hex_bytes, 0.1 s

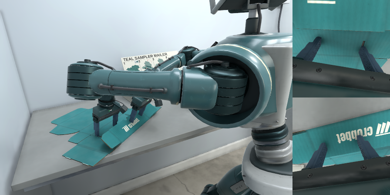R -71 380 839, -36 91 20, -48 0 -88, 70. L -205 404 781, -17 97 15, -65 0 -76, 89. Base. Camera 421, -2 33 94, 100 7 0

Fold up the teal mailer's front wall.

8067FC8157F98068065C08008008008008008002E9800800800
